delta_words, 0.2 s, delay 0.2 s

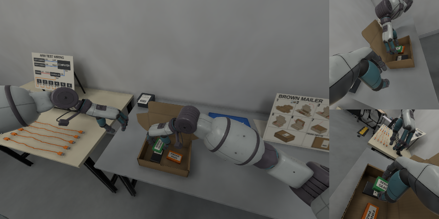R -34 544 342, -3 100 2, -92 -4 39, 43, tips 21 21 153, 30 84 154, 6 85 154. L -241 478 391, 13 99 3, -95 13 -27, 32, tips 21 -32 153, 30 -84 155, 6 -85 154. Base. Camera 655, 0 66 75, 100 0 0

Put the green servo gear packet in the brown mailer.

R right 1 down 64 near 4 tipaway 0 close 15t501516498i500491498m500495499 L right 0 close 1t500500501i500500499 B500500500
